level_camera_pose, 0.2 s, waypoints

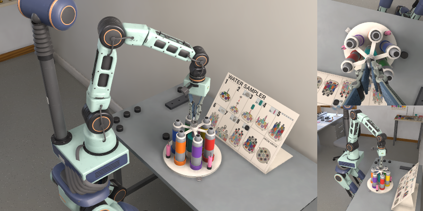R 152 1019 1316, 0 100 0, -91 0 41, 8. Base. Camera 1264, 0 59 81, 100 0 0
R538755579500600500409500541008 B500500500

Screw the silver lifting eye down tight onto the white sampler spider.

R538755579500600500435500576000 B500500501
